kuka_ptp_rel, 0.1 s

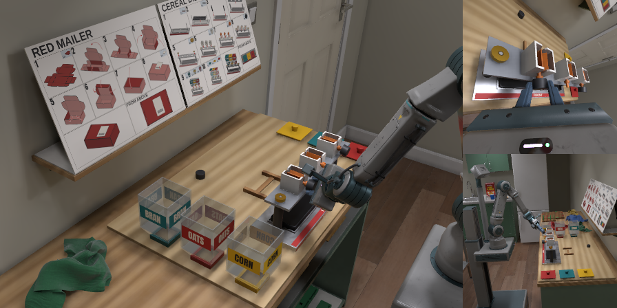R joints -38 14 -4 139 -85 52 88, 466 60 174, 63 -54 -56, 2 -71 70, 31. Torso joints 481. Base. Camera 52 1110 967, 46 -71 -54, -82 -56 4

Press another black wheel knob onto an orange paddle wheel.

GRIP(0.1)
